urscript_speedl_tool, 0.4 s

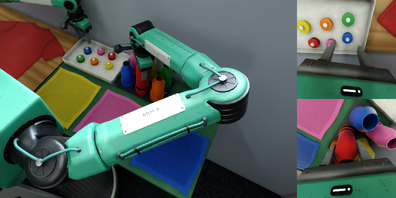R -3 694 550, -1 100 0, -29 -1 96, 55. L -295 736 786, 0 100 0, -83 0 56, 60. Base. Camera 841, 3 86 51, 100 -4 0

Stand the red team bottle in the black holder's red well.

speedl(in_tool([-0.003, -0.001, 0.009, 0.00, 0.00, 0.00]), a=5) # right
rq_move(136) # right
speedl(in_tool([0.000, 0.000, 0.000, 0.00, 0.00, 0.00]), a=5) # left
rq_move(116) # left
set_base([0.000, 0.000, 0.000])
